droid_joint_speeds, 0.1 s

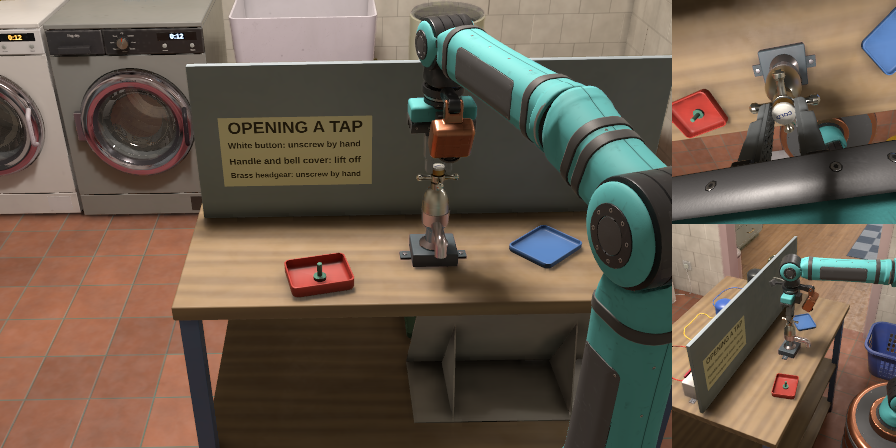R joints 8 -5 97 0 89 -167, 596 -76 1044, 0 0 -100, -36 -93 0, 22. Camera -413 582 1646, 78 -35 -52, -42 -91 -2

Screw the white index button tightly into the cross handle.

[0.01, 0.01, -0.01, 0.01, 0.01, 2.00, 0.88]
